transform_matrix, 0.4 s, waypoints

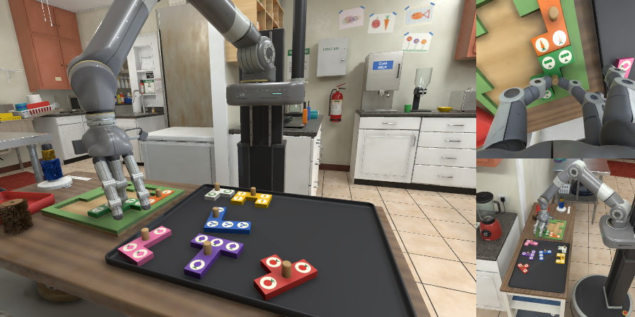R 584 -259 57, 1 6 -100, 53 84 5, 8, tips 0 -18 175, 30 95 177, 0 13 178, -30 94 176. Base. Camera 1046 170 292, -94 -24 -25, -24 97 -3
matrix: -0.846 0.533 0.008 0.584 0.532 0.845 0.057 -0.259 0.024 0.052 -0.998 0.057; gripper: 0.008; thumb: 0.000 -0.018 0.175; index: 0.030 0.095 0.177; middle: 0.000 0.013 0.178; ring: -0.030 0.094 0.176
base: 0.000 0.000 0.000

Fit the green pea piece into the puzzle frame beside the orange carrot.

matrix: -0.846 0.533 0.008 0.585 0.533 0.844 0.057 -0.258 0.023 0.053 -0.998 0.049; gripper: 0.000; thumb: 0.000 -0.001 0.167; middle: 0.000 -0.014 0.163
base: 0.000 0.000 0.001
